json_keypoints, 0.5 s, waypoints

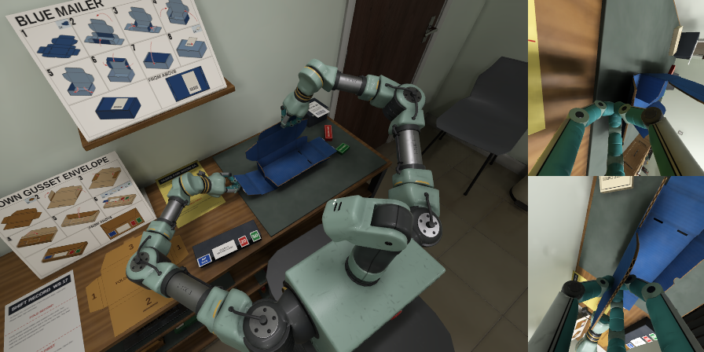R 594 -202 239, 36 20 -91, -93 10 -35, 0, tips 0 -10 146, 6 2 145, -4 4 146. L 587 47 47, 11 -76 -64, 64 -44 63, 0, tips 0 3 145, 4 -6 146, -6 -5 146. Base. Camera -42 234 862, 57 -29 -77, -52 -85 -6
{"right": {"points": [551.1, -226.6, 348.0, 603.8, -203.3, 242.2, 585.1, -201.2, 235.3], "thumb": [0.0, -9.8, 145.5], "index": [5.5, 2.5, 145.4], "middle": [-3.5, 3.5, 145.7]}, "left": {"points": [573.9, 138.1, 123.4, 593.6, 42.5, 52.9, 580.7, 51.2, 40.3], "thumb": [0.0, 3.1, 145.0], "index": [4.4, -6.1, 145.9], "middle": [-5.8, -5.2, 146.2]}, "base": [0.0, 0.0, 0.000]}

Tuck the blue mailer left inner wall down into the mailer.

{"right": {"points": [551.2, -224.8, 345.8, 623.5, -204.0, 247.3, 565.4, -197.5, 225.7], "thumb": [0.0, 19.5, 124.2], "index": [-28.2, -16.7, 110.0], "middle": [30.7, -17.5, 109.6]}, "left": {"points": [568.5, 131.8, 134.4, 601.9, 27.4, 76.7, 562.7, 54.2, 38.0], "thumb": [0.0, 33.0, 147.0], "index": [28.7, -19.3, 147.9], "middle": [-28.9, -18.6, 148.2]}, "base": [0.1, -0.1, 0.000]}
